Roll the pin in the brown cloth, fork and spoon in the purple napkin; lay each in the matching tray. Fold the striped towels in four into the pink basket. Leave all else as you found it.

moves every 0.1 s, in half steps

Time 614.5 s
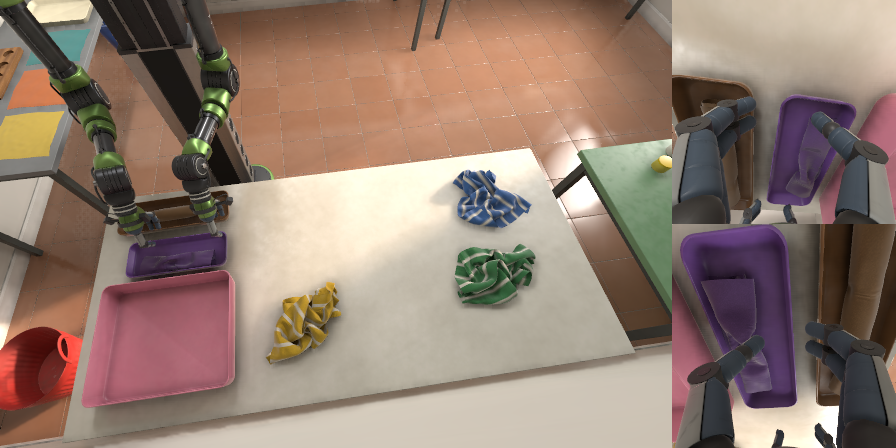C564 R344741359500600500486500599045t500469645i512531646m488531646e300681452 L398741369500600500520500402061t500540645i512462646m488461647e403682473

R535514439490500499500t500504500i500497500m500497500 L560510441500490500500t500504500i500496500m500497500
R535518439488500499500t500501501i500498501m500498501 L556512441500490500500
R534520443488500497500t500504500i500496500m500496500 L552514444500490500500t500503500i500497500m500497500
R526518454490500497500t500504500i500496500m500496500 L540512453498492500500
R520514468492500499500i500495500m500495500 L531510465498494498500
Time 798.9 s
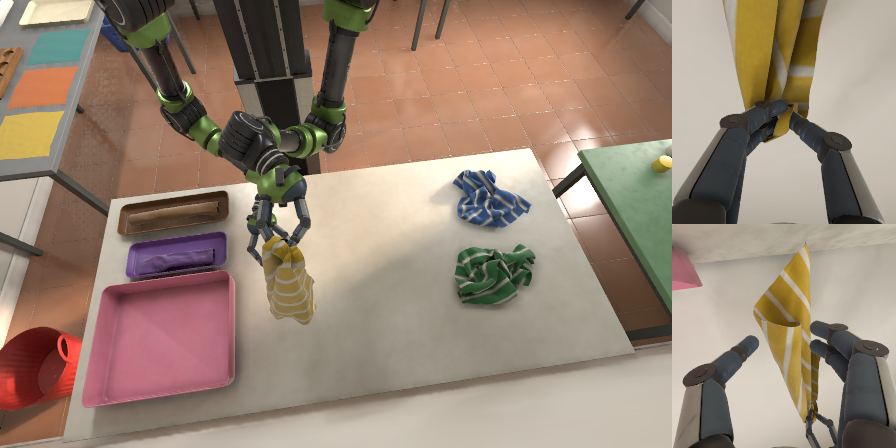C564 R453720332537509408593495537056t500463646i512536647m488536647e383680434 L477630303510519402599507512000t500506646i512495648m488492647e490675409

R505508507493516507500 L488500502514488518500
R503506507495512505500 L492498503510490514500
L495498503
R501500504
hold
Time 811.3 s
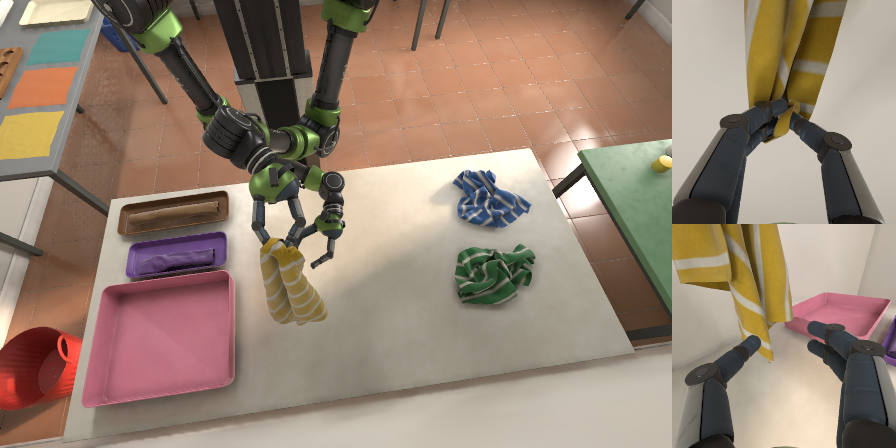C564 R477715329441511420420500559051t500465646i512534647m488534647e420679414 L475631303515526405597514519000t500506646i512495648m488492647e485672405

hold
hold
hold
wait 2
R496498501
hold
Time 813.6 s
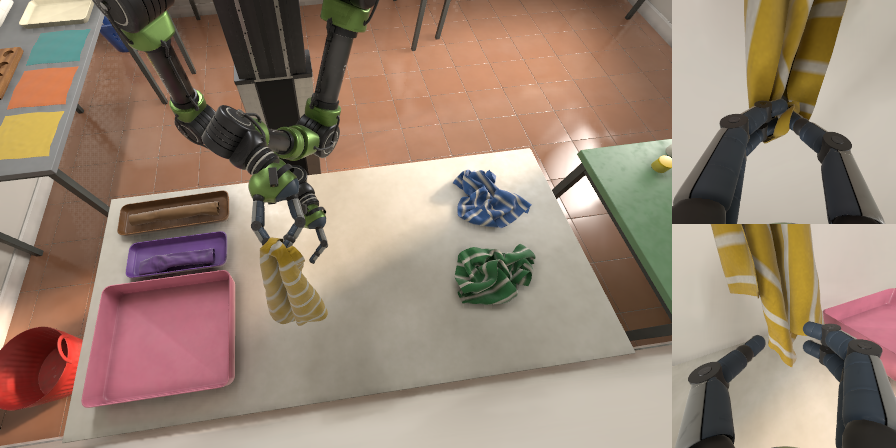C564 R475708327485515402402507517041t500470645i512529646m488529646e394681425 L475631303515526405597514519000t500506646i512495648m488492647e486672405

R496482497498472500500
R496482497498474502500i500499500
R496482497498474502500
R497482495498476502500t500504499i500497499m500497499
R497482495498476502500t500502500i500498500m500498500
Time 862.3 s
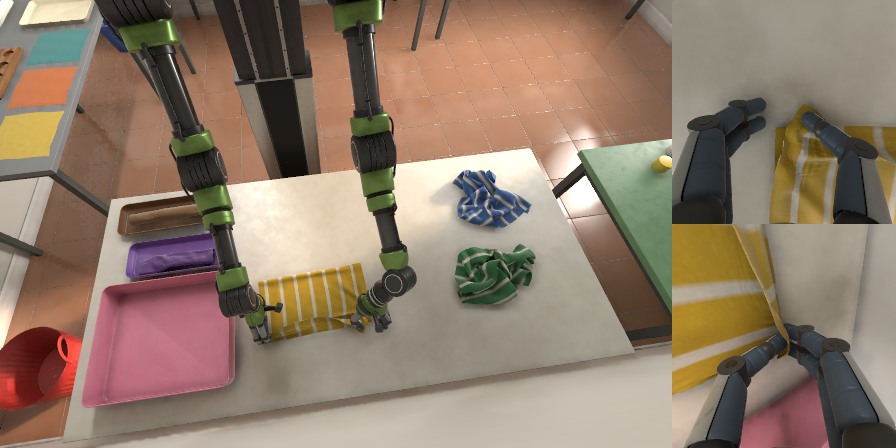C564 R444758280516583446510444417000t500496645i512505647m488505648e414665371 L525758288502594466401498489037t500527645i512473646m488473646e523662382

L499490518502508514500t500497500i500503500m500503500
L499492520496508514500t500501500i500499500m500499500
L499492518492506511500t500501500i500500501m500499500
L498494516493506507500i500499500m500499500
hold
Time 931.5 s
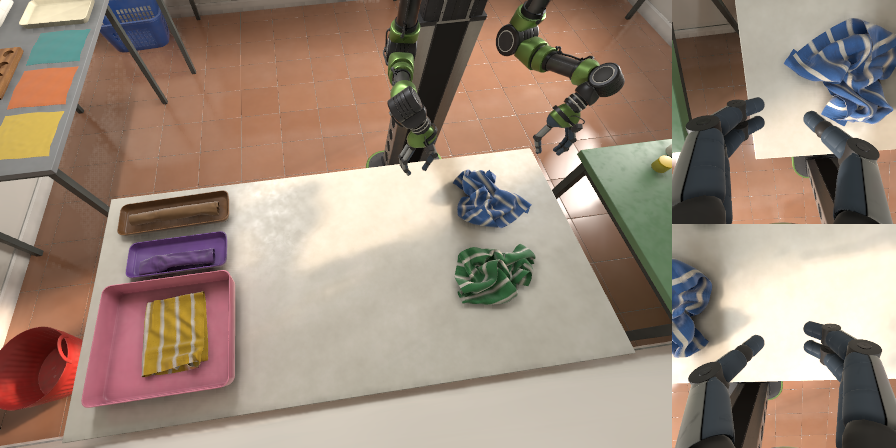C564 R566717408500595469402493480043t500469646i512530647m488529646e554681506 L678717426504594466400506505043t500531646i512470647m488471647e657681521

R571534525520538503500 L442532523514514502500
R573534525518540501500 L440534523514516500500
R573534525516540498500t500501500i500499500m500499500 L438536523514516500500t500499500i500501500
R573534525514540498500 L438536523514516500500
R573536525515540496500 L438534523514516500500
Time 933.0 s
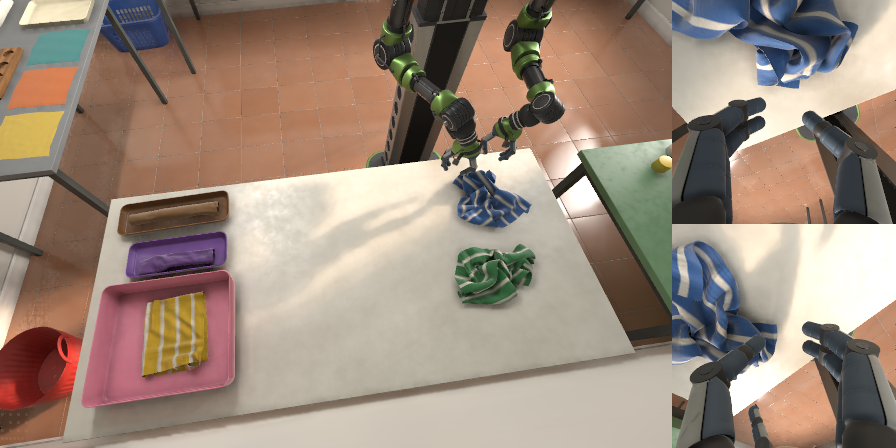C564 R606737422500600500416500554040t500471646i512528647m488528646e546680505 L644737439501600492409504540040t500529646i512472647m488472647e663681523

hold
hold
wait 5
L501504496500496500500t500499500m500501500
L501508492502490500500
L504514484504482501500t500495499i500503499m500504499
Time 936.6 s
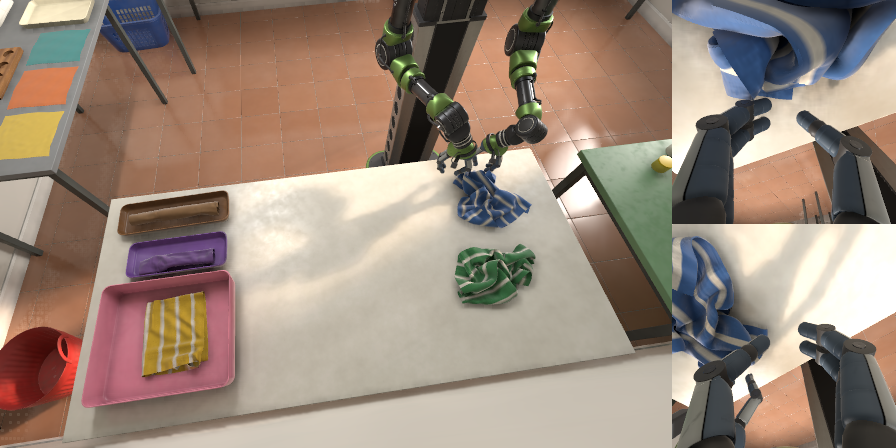C564 R601738420498600501408498539030t500476645i512523646m488524646e548681505 L641757440500600500408500540028t500523645i512478647m488478646e663681517

R490498500498490498500t500500501i500499500m500498500 L493512493498502500500
R488498498498490498500t500503500i500498500m500498500 L489504482
R490500500498490498500t500499501i500500501 L488502474
R492500501500492500500 L488500474500500500500
R494500501500494500500 L489500478
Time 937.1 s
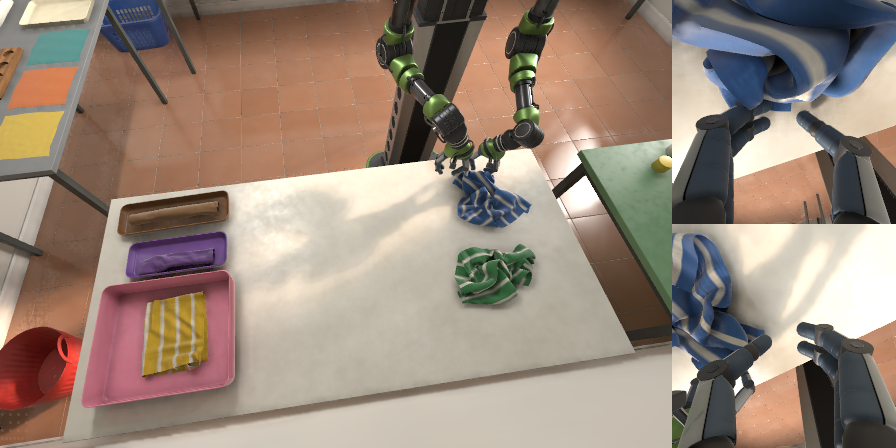C564 R599738420500600500405500533028t500477646i512523647m488522646e548681505 L639759436500600499409500540028t500523645i512478647m488478646e663681513

Rt500499500 L494500487
hold
R500498502 L500498500
hold
hold
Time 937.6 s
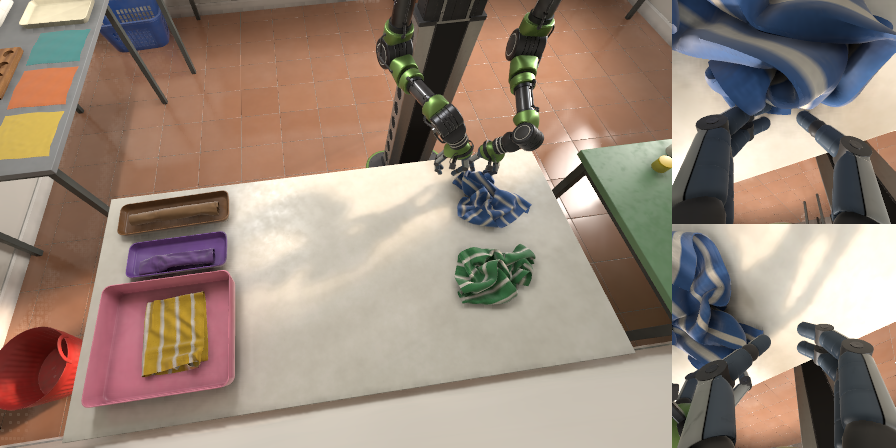C564 R599738420500600500405500531029t500476646i512523647m488522646e549681505 L638759434500600499409500540028t500523645i512478647m488478646e663681511

hold
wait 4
L498502500
hold
L498502498
R502500500
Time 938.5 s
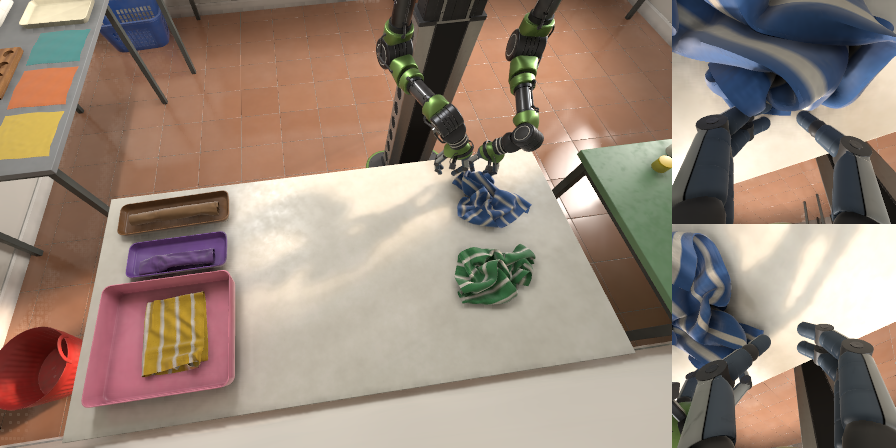C564 R599738420500600500405500531029t500476646i512523647m488522646e549681505 L638759434500600499409500540028t500523645i512478647m488478646e663681510

Li500500499
hold
R500498502
hold
L500500502
L500502502
L500504502
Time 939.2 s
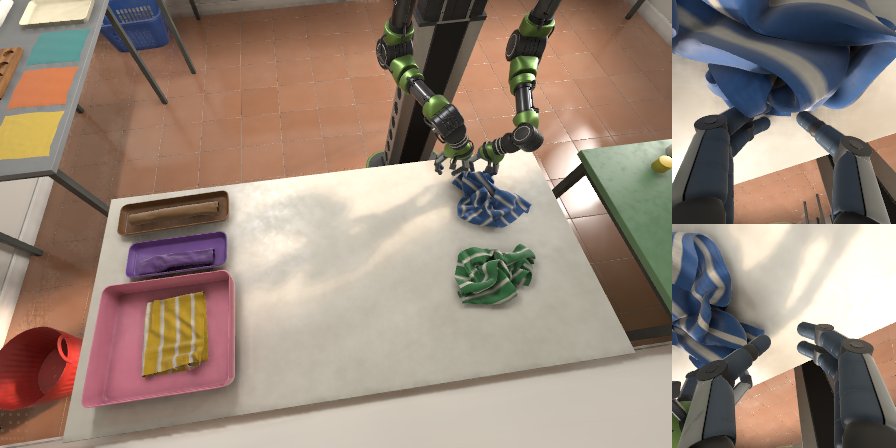C564 R599738420500600500405500531029t500476646i512523647m488522646e549681505 L638760434500600499409500540028t500523645i512478646m488478646e663681510

L500506502
L500506502t500498500m500501500
Lt500495498i500502500m500503499
L500504502t500491497i500506499m500507498
L500502502t500487495i500510498m500510497
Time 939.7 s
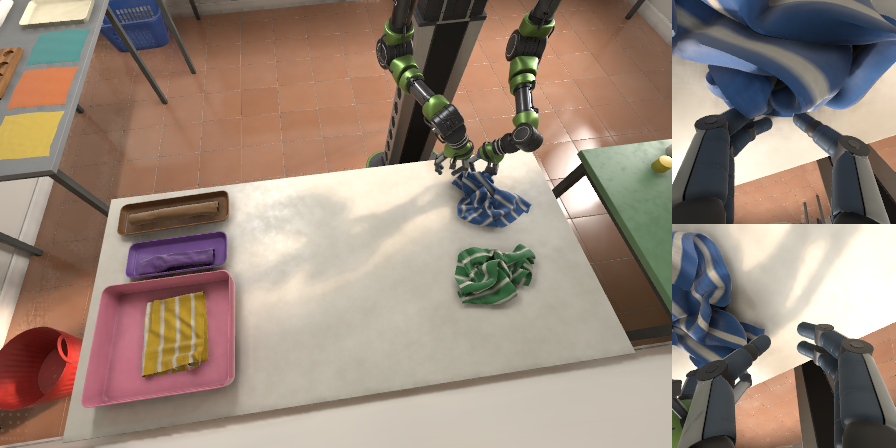C564 R599738420500600500405500531029t500476646i512523647m488522646e549681505 L638760434500600499409500540018t500517643i512481645m488482645e663681510

Lt500490497i500508499m500508498
Lt500505503i500498502m500498502
L498502502500500498500t500505503i500497502m500497502
Lt500508503i500495503m500496502
L500504502t500502501i500497502m500500501
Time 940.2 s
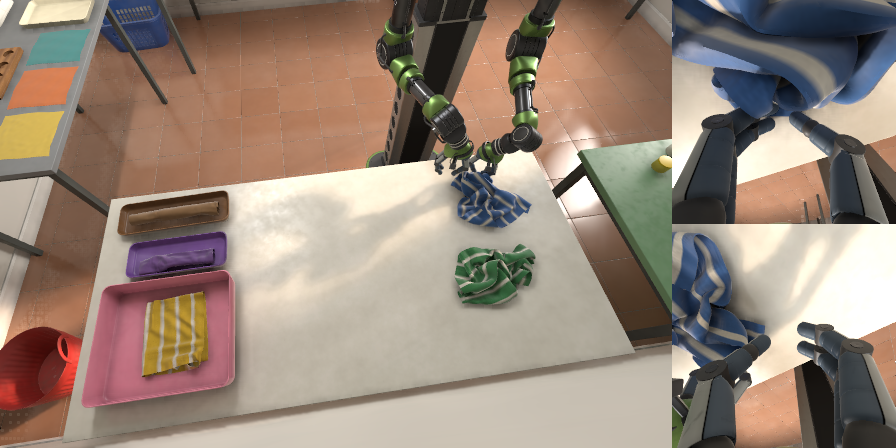C564 R599738420500600500405500531029t500476646i512523647m488522646e549681505 L638760434501600499409501540013t500514644i512486645m488483646e663681510

Lt500499500i500500501m500503500
Lt500494498i500503499m500506498
L499504504500500498500t500492497i500505499m500508497
Lt500491497i500506499m500508497
L499502504498500498500
Lt500495499i500504500m500504499
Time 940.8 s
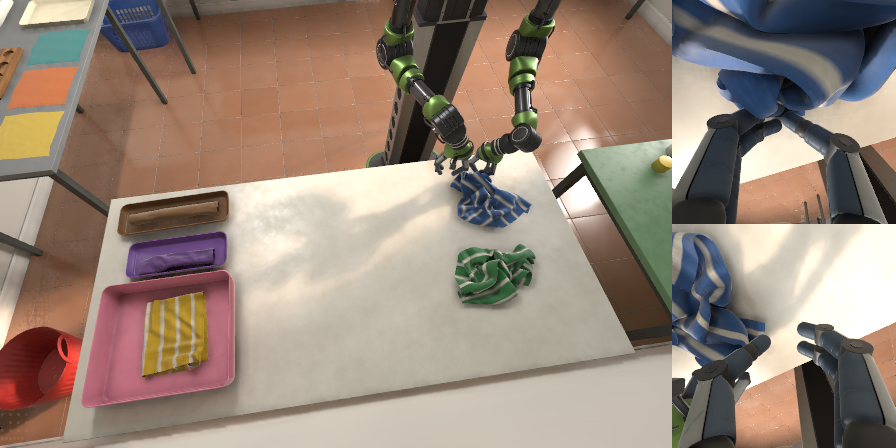C564 R599738420500600500405500531029t500476646i512523647m488522646e549681505 L638761434502600499409502540000t500506641i512492643m488492643e663681510

L500502502t500509504i500493503m500494503
L500502502t500508504i500495503m500495503
L500504502500500498500t500509504i500493504m500495503
Lt500504502i500495503m500498501
L499504504499500496500t500499500i500499501m500502499
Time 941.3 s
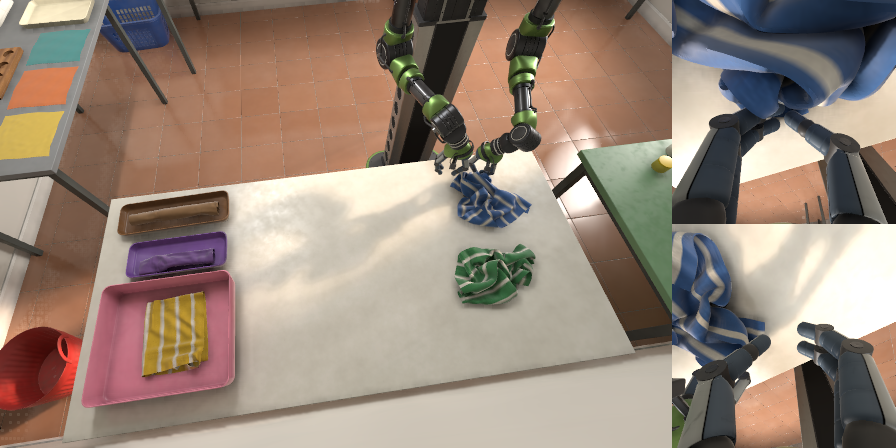C564 R599738420500600500405500531029t500476646i512523647m488522646e549681505 L638760434503600498409503540002t500509643i512492644m488489646e663681510

Lt500494498i500503499m500506498
Lt500491496i500505498m500509497
L500502502500500498500t500491496i500506498m500508497
L500502502498500498500t500493497i500505499m500506498
L498502502499500496500i500505499m500505498
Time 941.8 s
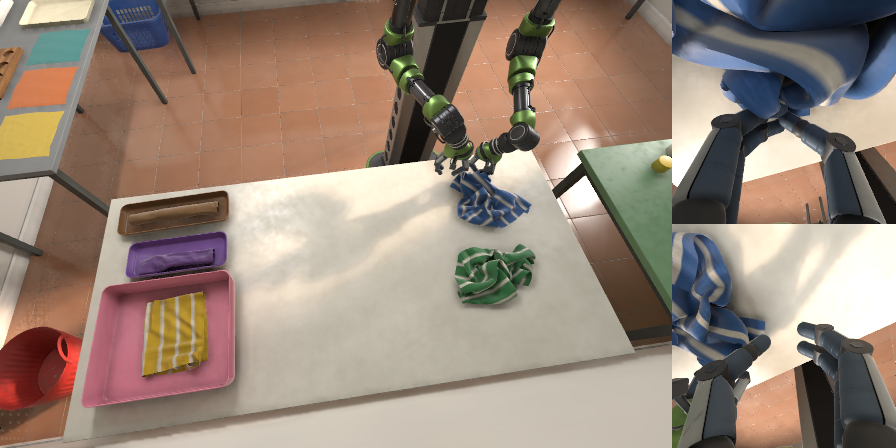C564 R599738420500600500405500531029t500476646i512523647m488522646e549681505 L638761434504600498409505540000t500503641i512495643m488495644e663681511

L499502504499500496500t500506505i500496504m500497503
L499502504499500496500t500504505i500498504m500499503
L500504502499500496500
Lt500500502i500500502m500503501
L499506504t500499501i500502501m500504500
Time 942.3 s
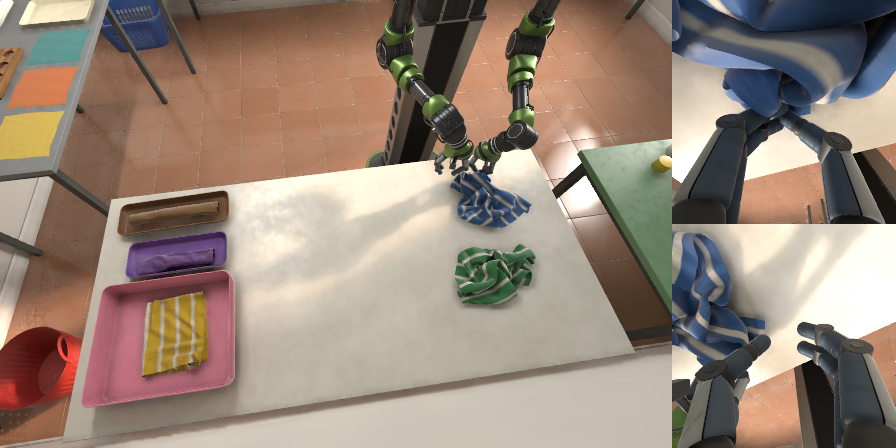C564 R599738420500600500405500531029t500476646i512523647m488522646e549681505 L637760434507600496409508540000t500504644i512496645m488494647e663681511

Lt500498501m500505500
L500504502i500503501m500506500
Lt500498501i500504501
Lt500498499i500502499m500505498
Lt500490495i500507496m500510495
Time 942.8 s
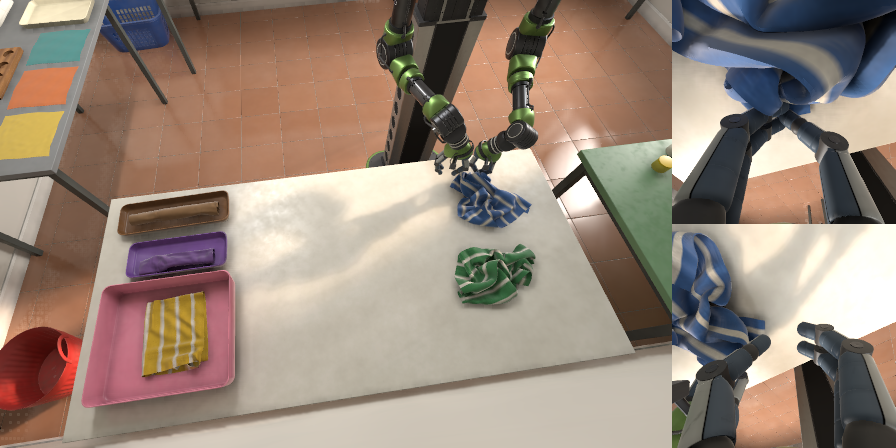C564 R599738420500600500405500531029t500476646i512523647m488522646e549681505 L637760434508600496409509540000t500503646i512496647m488496648e663681511

Lt500484492i500512494m500515493
Lt500483491i500513494m500515492
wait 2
L501504506
L504502511503500505500m500514493
L508500515505500507500
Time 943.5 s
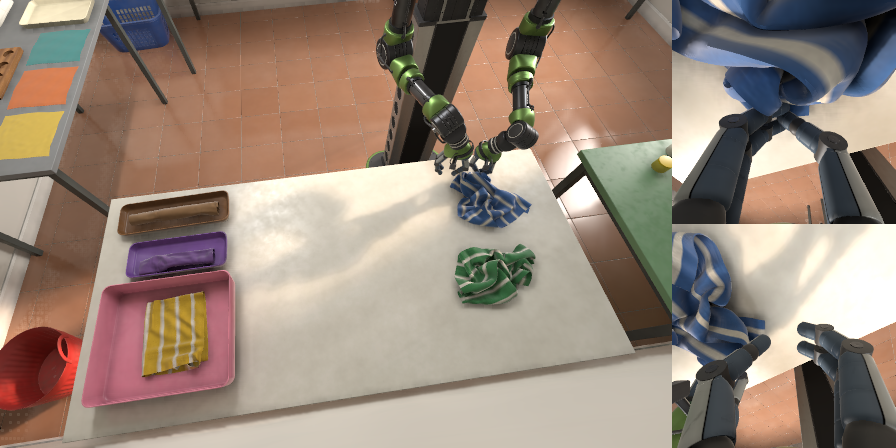C564 R599738420500600500405500531029t500476646i512523647m488522646e549681505 L638760434507600496409508540000t500501645i512497646m488498647e663681512

L511498520506500511500
L513496522505500509500
L515492523505500509500
L513490522
L513488520
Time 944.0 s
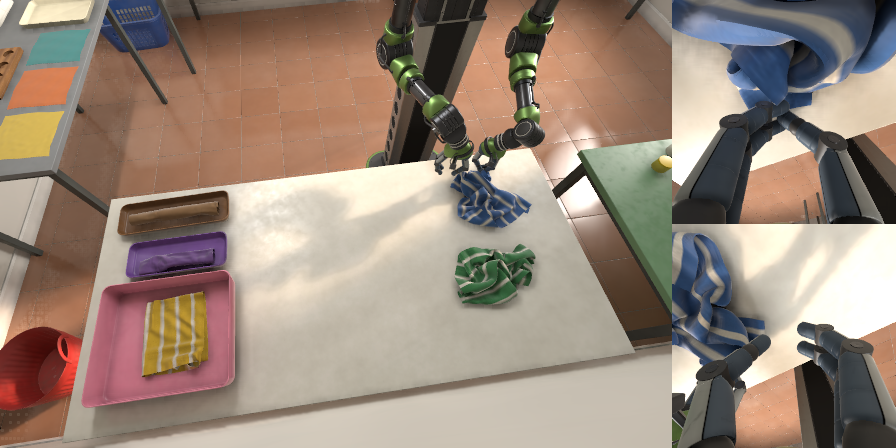C564 R599738420500600500405500531029t500476646i512523647m488522646e549681505 L640759439500600500409500540000t500501645i512497646m488498647e663681514

L513486518
L516486517
L516484517
L516484517
L516484517
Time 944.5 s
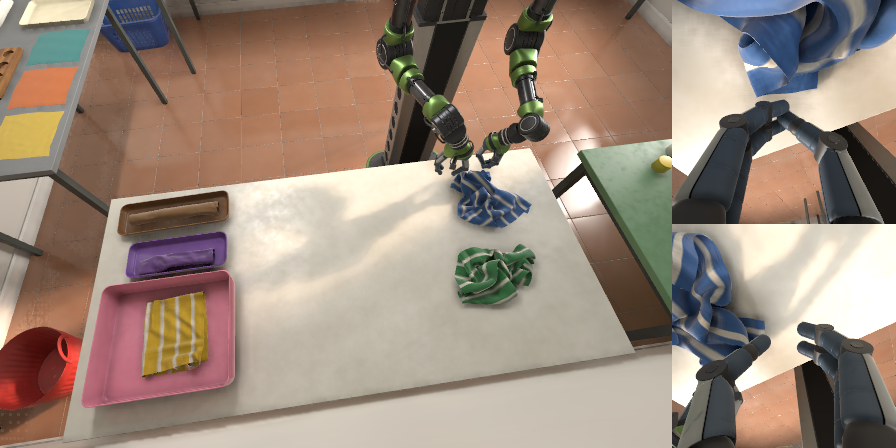C564 R599738420500600500405500531029t500476646i512523647m488522646e549681505 L643756442500600500408500540000t500501645i512497646m488498647e663681519

L514482514t500504501i500499501m500498500
L511484510t500505501i500498501
L509488507
Li500499500
Lt500500499i500500499m500500499
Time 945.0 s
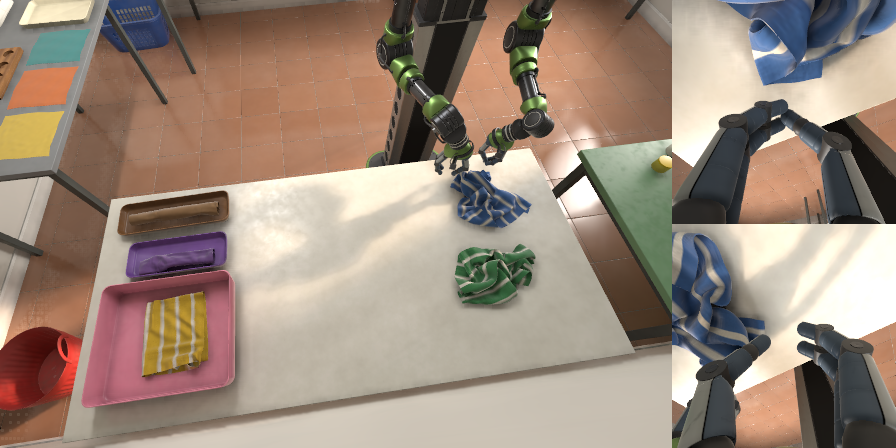C564 R599738420500600500405500531029t500476646i512523647m488522646e549681505 L646753443500600500408500540000t500505645i512496647m488496647e663681521

Li500501499m500501499
Lt500498499
Lt500497499i500503499m500503499
hold
L498498500t500498500i500502499m500502499
L492498499t500502501i500499500m500499500
L486500496500496498500t500508501i500493500m500493500
L479502493501494496500t500510500i500491500m500491500
L475504492499492496500t500508500
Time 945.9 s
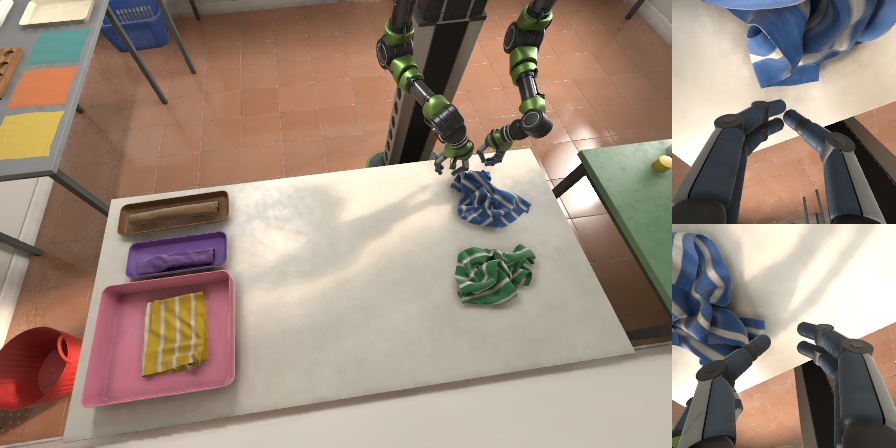C564 R599738420500600500405500531029t500476646i512523647m488522646e549681505 L644753443501600500408501539000t500508645i512493646m488493646e663681520

L473506492499490496500t500508500i500492500m500492500
L473508494497486495500t500506500i500493500m500493500
L472508496497482495500t500507500i500492500m500492500
L472512500497480493500t500507500i500493500m500493500
L473516502497480491500i500494500m500494500
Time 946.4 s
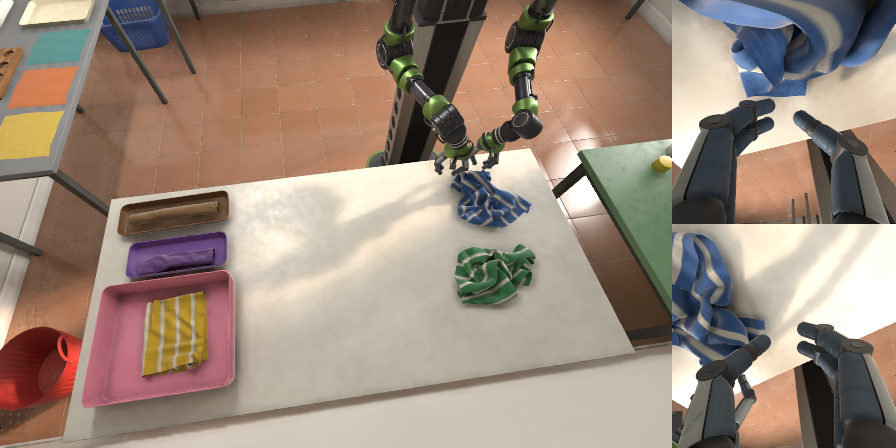C564 R599738420500600500405500531029t500476646i512523647m488522646e549681505 L638755441505600499404505529022t500520645i512481646m488481646e664681520

L473518502496482489500t500505500i500495500m500495500
L477516505495486491500
L480512499497492493500
L485508492
L489504480
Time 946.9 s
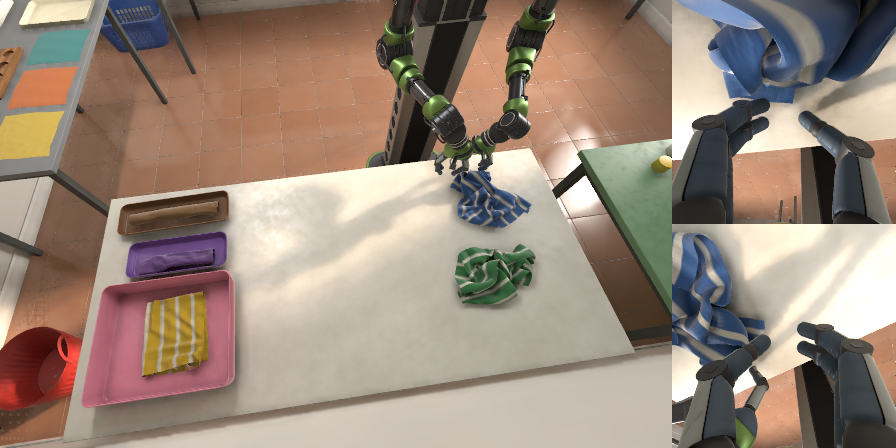C564 R599738420500600500405500531029t500476646i512523647m488522646e549681505 L634758441511599498403512520032t500525645i512476646m488476646e665681519

L492500472
L497498469498498500500
L500498474
L501498480
hold
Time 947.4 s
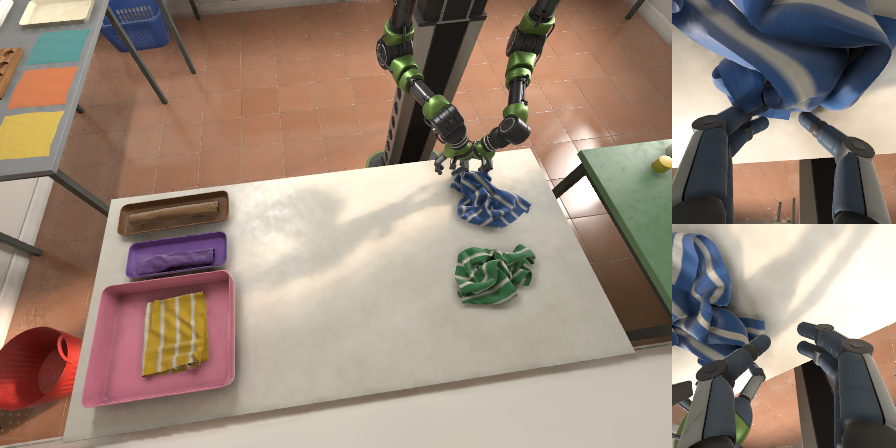C564 R599738420500600500405500531029t500476646i512523647m488522646e549681505 L633759435512599498403512519032t500525645i512476646m488476647e664681514

L500500498
hold
hold
L502502500502500502500
L506506501501500506500
hold
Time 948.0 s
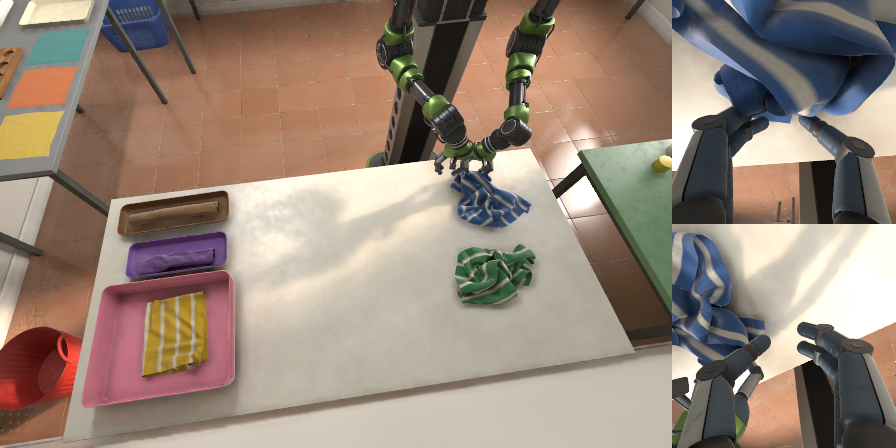C564 R599738420500600500405500531029t500476646i512523647m488522646e549681505 L633759434510599498402510519032t500525645i512476646m488476647e663681514

L504502501501498504500
L500500502
hold
L500500502
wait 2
L500502502
L500504502t500500501
L500506502
Lt500499500i500501500m500502500
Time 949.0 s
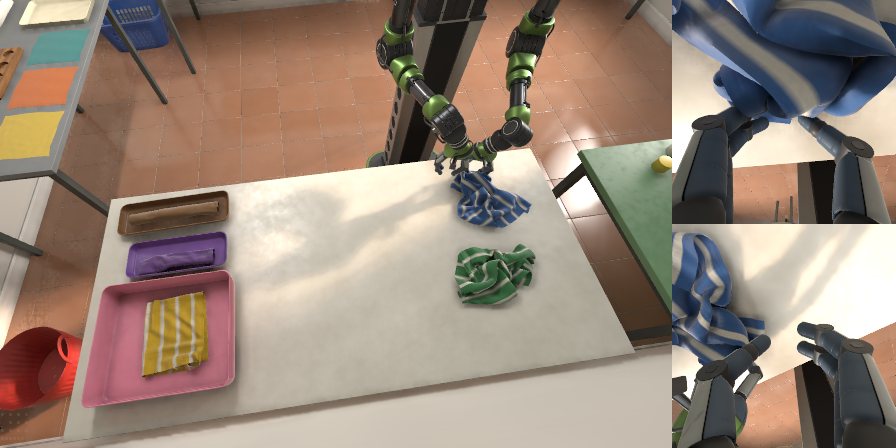C564 R599738420500600500405500531029t500476646i512523647m488522646e549681505 L633760434508600499402508518031t500524645i512476646m488476647e663681513

L502504500t500495499i500504499m500505499
Lt500492497i500507498m500507498
L502504500498500498500t500489497i500509498m500509498
hold
L499502504t500495499i500505499m500505499
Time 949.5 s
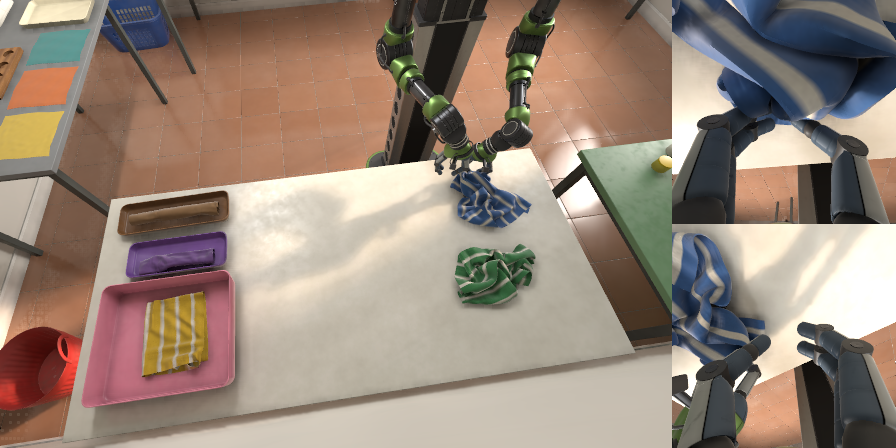C564 R599738420500600500405500531029t500476646i512523647m488522646e549681505 L634760434509600498402509518013t500514642i512483645m488484645e663681513

L499502504500500498500i500504500
L499504504t500500501i500502501m500501501
L500506502500500498500t500501501i500500501m500500501
L502508502t500504502i500498501m500497501
L502506502t500506503i500497502m500496502
